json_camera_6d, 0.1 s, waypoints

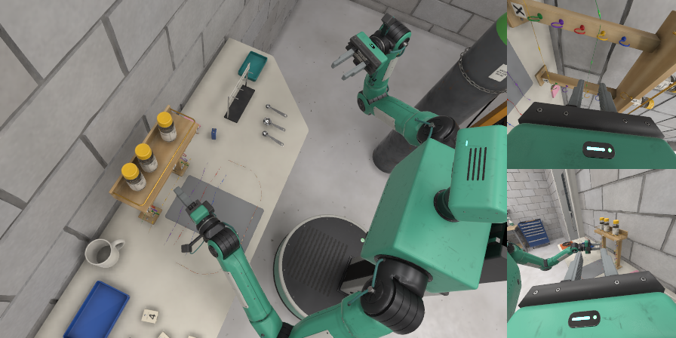R 244 -276 944, -80 55 -23, -59 -78 19, 35. L -226 75 1039, -68 -66 32, -2 -42 -91, 29. Base. Camera 2044, 9 -39 -92
{"right": {"position": [0.244, -0.276, 0.944], "rotation": [0.077, -0.288, -0.955, -0.595, -0.782, 0.187], "gripper": 0.035}, "left": {"position": [-0.226, 0.075, 1.039], "rotation": [-0.735, 0.619, -0.275, -0.015, -0.421, -0.907], "gripper": 0.029}, "base": [0.000, 0.000, 0.000]}

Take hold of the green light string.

{"right": {"position": [0.244, -0.276, 0.944], "rotation": [0.081, -0.289, -0.954, -0.596, -0.781, 0.186], "gripper": 0.035}, "left": {"position": [-0.256, 0.057, 1.054], "rotation": [-0.731, 0.625, -0.274, -0.022, -0.422, -0.906], "gripper": 0.026}, "base": [0.000, -0.001, 0.000]}
